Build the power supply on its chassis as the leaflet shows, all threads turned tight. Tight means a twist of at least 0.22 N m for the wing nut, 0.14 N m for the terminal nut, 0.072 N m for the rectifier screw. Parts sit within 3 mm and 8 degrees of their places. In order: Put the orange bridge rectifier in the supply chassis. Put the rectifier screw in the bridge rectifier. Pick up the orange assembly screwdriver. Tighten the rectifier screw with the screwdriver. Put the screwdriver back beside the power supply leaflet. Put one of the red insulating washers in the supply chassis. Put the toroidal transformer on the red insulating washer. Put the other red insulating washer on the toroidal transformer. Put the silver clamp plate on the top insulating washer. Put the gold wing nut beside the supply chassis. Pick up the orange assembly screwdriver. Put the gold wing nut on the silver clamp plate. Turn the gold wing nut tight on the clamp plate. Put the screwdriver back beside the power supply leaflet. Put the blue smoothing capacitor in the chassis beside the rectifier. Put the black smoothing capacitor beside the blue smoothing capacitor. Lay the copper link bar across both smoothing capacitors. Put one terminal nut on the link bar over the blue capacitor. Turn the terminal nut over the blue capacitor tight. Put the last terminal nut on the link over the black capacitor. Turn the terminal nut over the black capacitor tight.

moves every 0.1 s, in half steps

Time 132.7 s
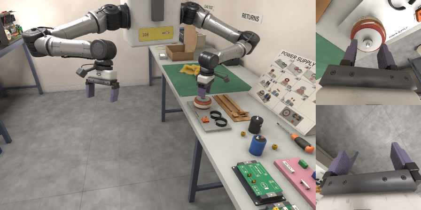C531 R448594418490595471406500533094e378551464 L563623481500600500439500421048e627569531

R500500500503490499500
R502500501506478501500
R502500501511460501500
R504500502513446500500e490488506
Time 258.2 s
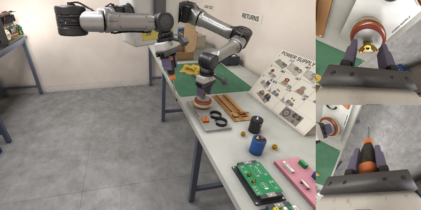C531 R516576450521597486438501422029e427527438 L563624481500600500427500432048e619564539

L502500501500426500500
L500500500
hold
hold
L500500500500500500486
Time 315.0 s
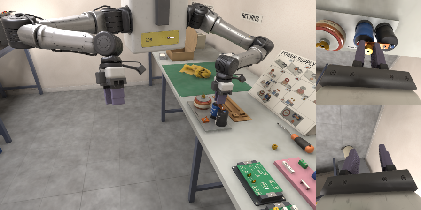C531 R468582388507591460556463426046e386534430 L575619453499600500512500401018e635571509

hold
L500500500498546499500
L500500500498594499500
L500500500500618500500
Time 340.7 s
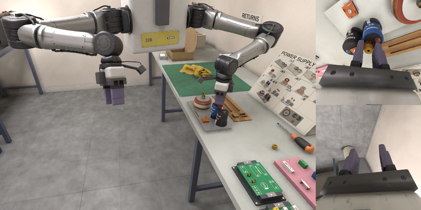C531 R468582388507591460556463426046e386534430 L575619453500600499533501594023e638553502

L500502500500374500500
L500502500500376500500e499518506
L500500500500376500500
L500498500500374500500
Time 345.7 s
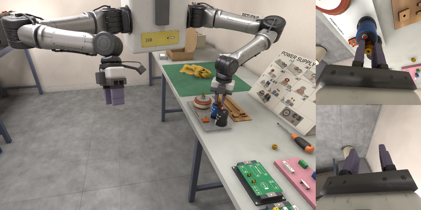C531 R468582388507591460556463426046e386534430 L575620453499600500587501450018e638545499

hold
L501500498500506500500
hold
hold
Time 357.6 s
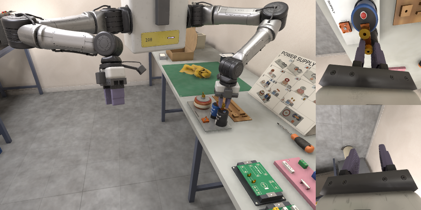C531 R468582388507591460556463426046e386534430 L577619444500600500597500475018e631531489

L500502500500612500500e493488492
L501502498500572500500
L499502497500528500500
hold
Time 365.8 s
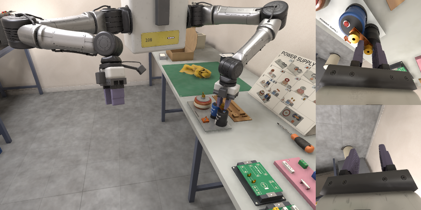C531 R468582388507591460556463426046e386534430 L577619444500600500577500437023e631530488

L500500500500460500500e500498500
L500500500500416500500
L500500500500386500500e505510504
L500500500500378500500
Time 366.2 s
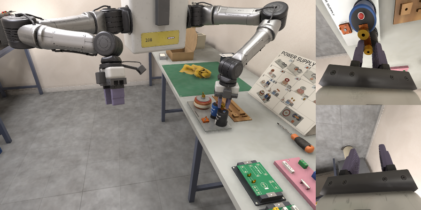C531 R468582388507591460556463426046e386534430 L577619444500600500600500492023e631531488

L501500498500378500500
L500500500500378500500e503512504
L500500500500378500500
L500500500500378500500e503508504
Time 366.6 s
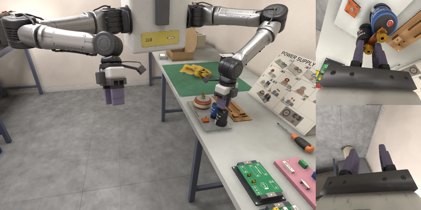C531 R468582388507591460556463426046e386534430 L577619444500600500571500570023e632533489

L502500501500376500500
L500498500498378499500
L500500500500378500500e503510504
L500502500500378500500
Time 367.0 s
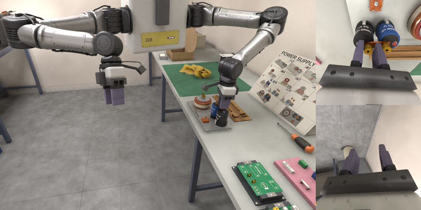C531 R468582388507591460556463426046e386534430 L577619444500600500493500600023e633536490

L501500498500376500500
L500500500500378500500
L499500502500378500500e506510507
L500500500498378499500
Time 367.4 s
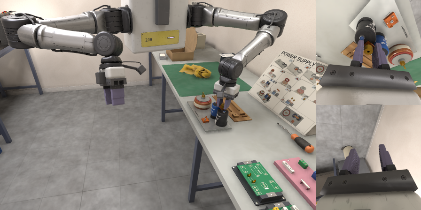C531 R468582388507591460556463426046e386534430 L577619444500600500419500559023e633538492

L500500500500378500500
L500500500500378500500e504514506
L500500500500378500500
L500500500500378500500e499514502
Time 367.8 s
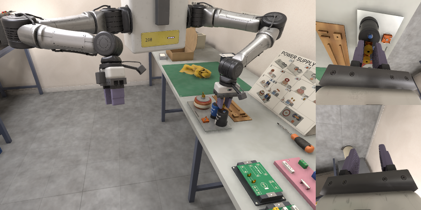C531 R468582388507591460556463426046e386534430 L577619444500600500403500476023e634541493

L500502500500378500500
L500500500500378500500
L500500500500376500500e502514505
L500500500500380500500
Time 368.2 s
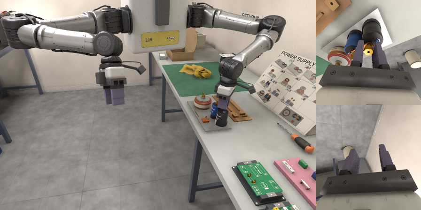C531 R468582388507591460556463426046e386534430 L577619444500600500455500411023e635545494

L500500500500416500500
hold
L500500500500492500500
hold
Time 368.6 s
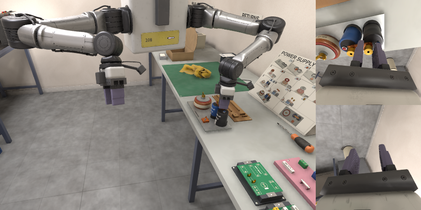C531 R468582388507591460556463426046e386534430 L577619444500600500481500402023e635546495

hold
L499500502500502500477
hold
L500500500
hold
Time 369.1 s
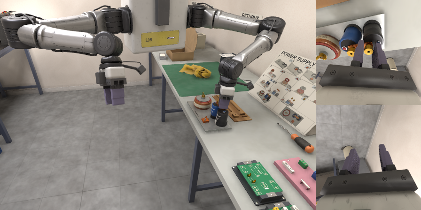C531 R468582388507591460556463426046e386534430 L577619444500600500480500402019e635546495

hold
hold
L500500500500502500500
L500500500500538500500e496492494
L500500500500584500500
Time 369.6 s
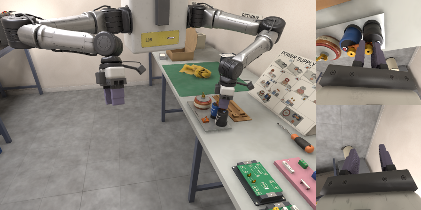C531 R468582388507591460556463426046e386534430 L577619444500600500471500404018e635545494

L500500500500614500500
L500500500500622500500e495484491
L500500500500622500500
L500500500500622500500e495480491
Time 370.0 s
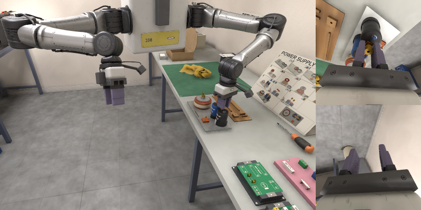C531 R468582388507591460556463426046e386534430 L577619444500600500410500457018e634542493

L500500500500624500500
L500500500500622500500
L500500500500622500500e496486494
L500500500500622500500
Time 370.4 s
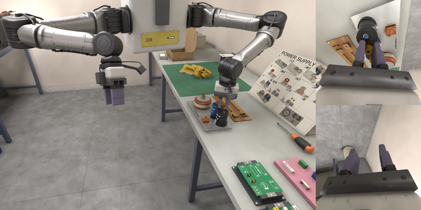C531 R468582388507591460556463426046e386534430 L577619444500600500409500541018e634539492

L500500500500622500500
L500500500500622500500e496486494
L500500500500622500500
L500500500500622500500
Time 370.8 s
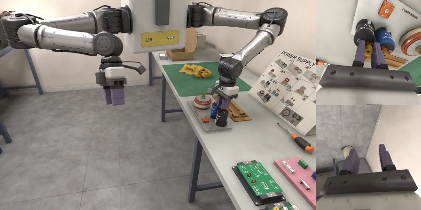C531 R468582388507591460556463426046e386534430 L577619444500600500472500596018e633536491

L500500500500622500500e497486496
L500500500500624500500
L500500500500622500500e494484493
L500500500500622500500
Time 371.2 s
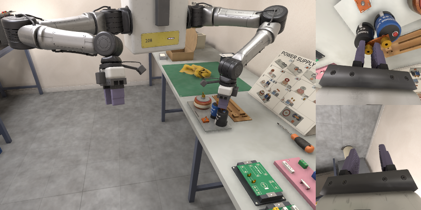C531 R468582388507591460556463426046e386535430 L577619444500600499555501583018e632534490

L500500500500622500500
L500500500500622500500e497488496
L500500500500624500500
L500500500500624500500
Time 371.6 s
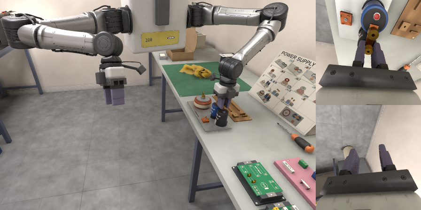C531 R468582388507591460556463426046e386534430 L577619444500600500599500512018e631531489

L500500500500622500500e493486492
L500500500500618500500
L500500500500582500500
L500500500500538500500
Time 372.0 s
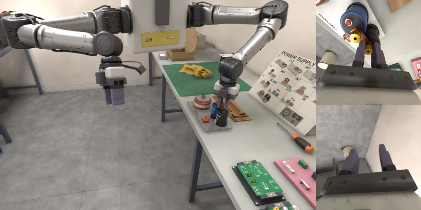C531 R468582388507591460556463426046e386534430 L577619444499600500580500439018e630529488

hold
hold
L500500500500498500510
L500500500500500500505
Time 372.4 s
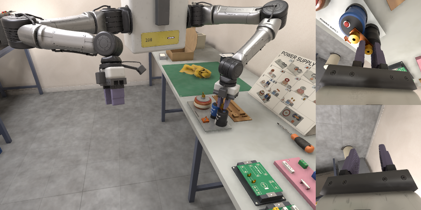C531 R468582388507591460556463426046e386534430 L577619444500600500577500436018e630529488

L500500500500500500500
hold
hold
hold
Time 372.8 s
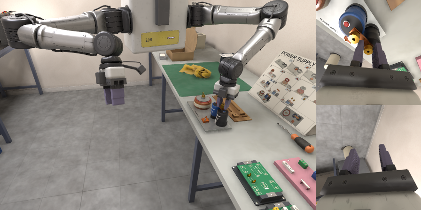C531 R468582388507591460556463426046e386534430 L577619444500600500577500436023e630529488

L500500500500496500500
L500500500500460500500
L500500500500414500500
L500500500500386500500e503510504
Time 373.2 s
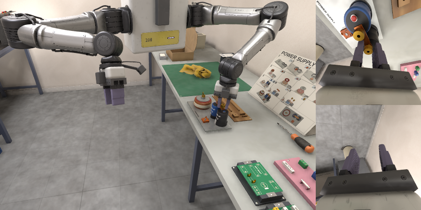C531 R468582388507591460556463426046e386534430 L577619444500600500596500471023e631531488

L500500500500380500500
L500500500500378500500e505504504
L500500500500376500500
L501500498500376500500
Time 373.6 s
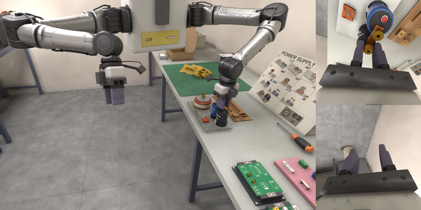C531 R468582388508591460556463426046e386534430 L577619444500600500584500554023e631532489

L500502500500376500500e503514504
L502500501500378500500
L500500500500378500500
L500500500500378500500e504510506
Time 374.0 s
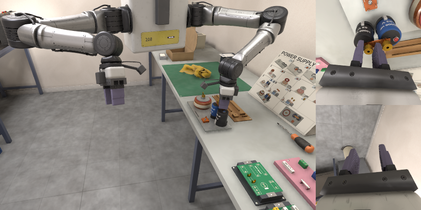C531 R468582388507591460556463426046e386534430 L577619444500600500513500599023e632535490

L500500500500376500500
L500498500498378499500
L500500500500378500500e506512507
L500502500500376500500
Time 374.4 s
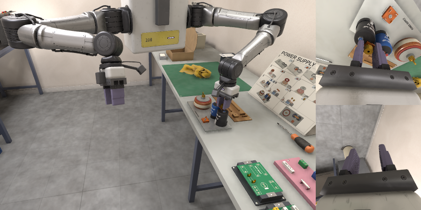C531 R468582388507591460556463426046e386534430 L577619444500600500433500574023e633538491

L500500500500376500500
L500500500500376500500e504514506
L500500500500378500500
L500500500500378500500
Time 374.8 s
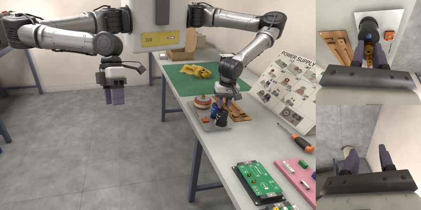C531 R468582388507591460556463426046e386534430 L577619444500600500400500496023e634541492

L500500500500376500500e504512506
L499500502500376500500
L498500499500378500500
L500500500500378500500e502514505
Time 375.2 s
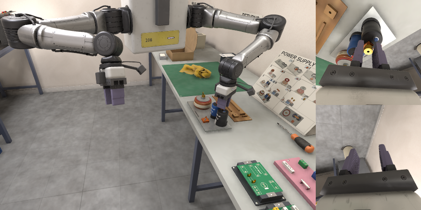C531 R468582388507591460556463426046e386534430 L577619444500600500439500421023e635544494

L500502500500380500500
L500500500500416500500
L500500500500462500500
hold
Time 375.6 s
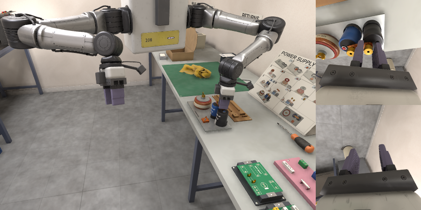C531 R468582388507591460556463426046e386534430 L577619444500600500483500401023e635546495

L500500500
L500500500500500500477
hold
hold
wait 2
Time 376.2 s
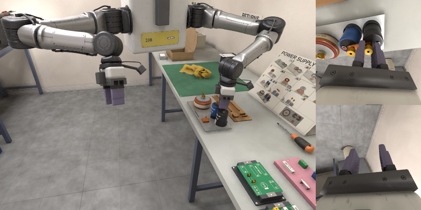C531 R468582388507591460556463426046e386534430 L577619444500600500483500401018e635546495

hold
L500500500500504500500
L500500500500540500500
L500500500500586500500e495484491
L500500500501614498500
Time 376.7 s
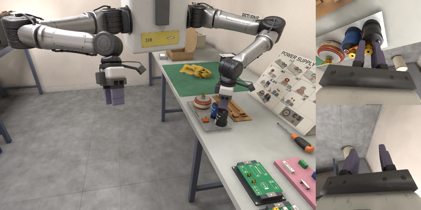C531 R468582388507591460556463426046e386534430 L577619444500600500456500410018e635545494

L500500500501620498500
L500500500500622500500
L500500500500624500500e495480491
L500500500500624500500
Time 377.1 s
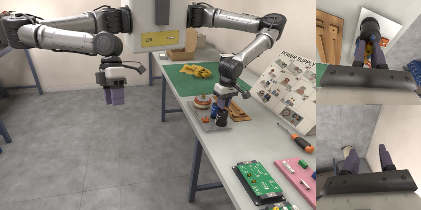C531 R468582388507591460556463426046e386534430 L577619444500600500403500475018e634542493

L500500500500624500500
L500500500500622500500
L500500500500622500500e498482495
L500500500500624500500
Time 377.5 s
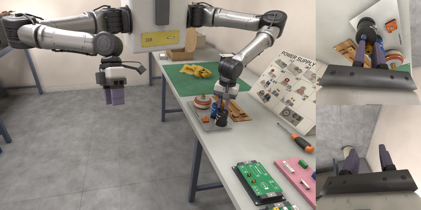C531 R468582388507591460556463426046e386534430 L577619444500600500418500558018e633539492

L500500500500624500500
L500500500500622500500e498488495
L500500500500622500500
L500500500500624500500e494484493
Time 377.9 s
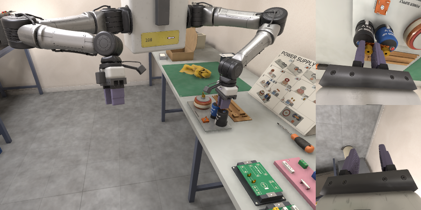C531 R468582388507591460556463426046e386534430 L577619444500600500492500600018e633536491

L500500500500624500500
L500500500500624500500
L500500500500622500500e497488496
L500500500500622500500e494482493
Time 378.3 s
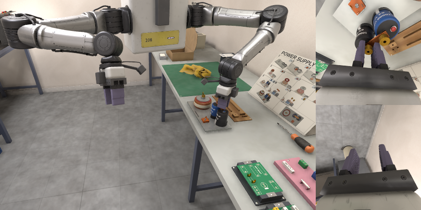C531 R468582388507591460556463426046e386534430 L577619444500600500571500570018e632534490

L500500500500624500500
L501500498500624500500
L500500500500624500500e497488496
L500500500500622500500
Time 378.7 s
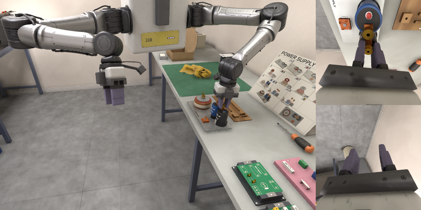C531 R468582388507591460556463426046e386534430 L577619444500600500600500491018e631531488

L500500500500620500500
L500500500500584500500e495490496
L500500500500538500500
hold
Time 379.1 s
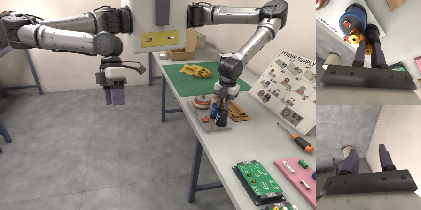C531 R468582388507591460556463426046e386535430 L577619444500600500577500437018e630529487

hold
L500500500500500500510
L500500500500500500505
hold
hold
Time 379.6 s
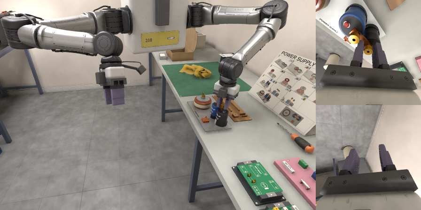C531 R468582388507591460556463426046e386534430 L577619444500600500577500436027e630529488

L500500500500496500500
L498500499500460500500
L500500500500414500500
L500500500500384500500e505510504
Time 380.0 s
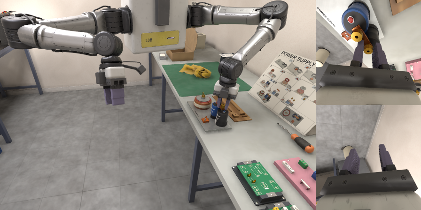C531 R468582388507591460556463426046e386534430 L577619444500600500592500461023e630530488

L500502500499378502500
L500500500499378502500
L500500500500376500500e503512504
L500500500500376500500
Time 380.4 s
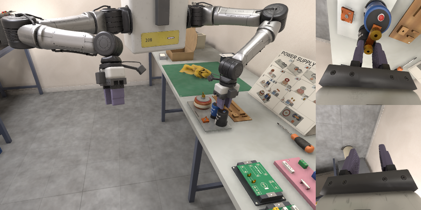C531 R468582388507591460556463426046e386534430 L577619444500600500589500545023e632533489

L498500499500376500500e500508500
L502500501500376500500
L500500500500376500500
L500502500500376500500e506516507
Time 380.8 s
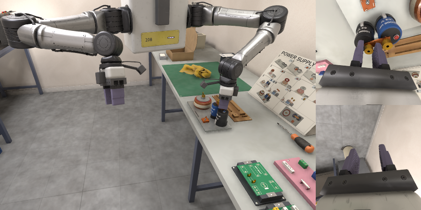C531 R468582388508591460556463426046e386534430 L577619444500600499522501598023e632535490

L500500500500378500500
L500498500500378500500e503508504
L500500500500376500500
L500502500500376500500
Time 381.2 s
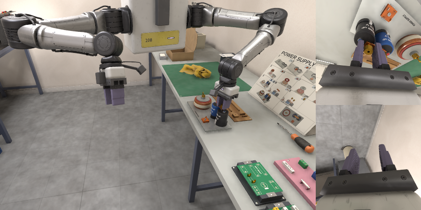C531 R468582388507591460556463426046e386534430 L577619444500600500440500580023e633538491

L500500500500376500500e504514506
L500500500500376500500
L500500500500376500500
L499502502500376500500e504514506
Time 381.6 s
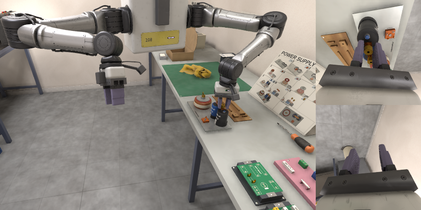C531 R468582388507591460556463426046e386534430 L577620444500600500400500504023e634541492

L500500500500376500500
L500500500500376500500
L500500500500376500500e502514505
L500500500500376500500
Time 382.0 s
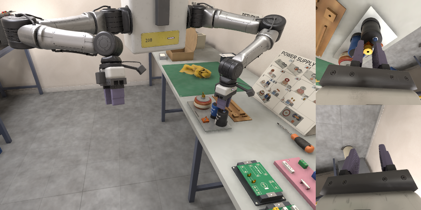C531 R468582388507591460556463426046e386534430 L577620444500600500433500426023e635544494

L500500500501380498500
L500500500500416500500
L500500500500462500500
hold
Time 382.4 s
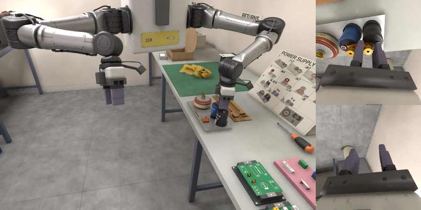C531 R468582388507591460556463426046e386534430 L577620444500600500486500401023e635547495

hold
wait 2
L500500500500500500477
hold
hold
